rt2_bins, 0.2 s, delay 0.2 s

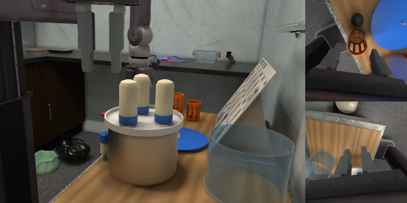R 470 -388 328, 0 -1 -100, -94 -33 0, 26. L 338 121 127, 0 0 -100, 84 -54 0, 68. Base. Camera 636 -704 375, -28 92 -27, 95 30 4

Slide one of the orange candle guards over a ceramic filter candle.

0 128 128 128 128 128 128 186 129 127 106 128 128 128 70 128 128 128
